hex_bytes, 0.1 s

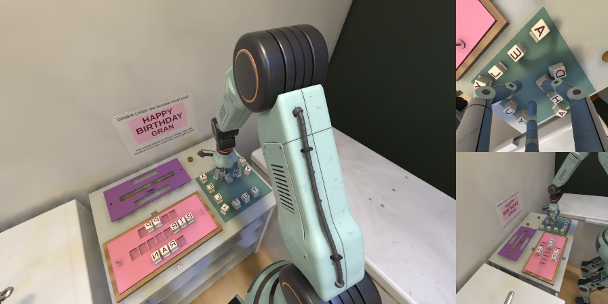R -12 639 469, -1 100 -1, 58 1 81, 39, tips 0 -27 147, 24 14 147, -24 14 147. Base. Camera 1544, 0 73 68, 100 0 0

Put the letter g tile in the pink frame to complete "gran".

82E9627FE7FD7FC8CFBAF800800800800800800800800800800800800
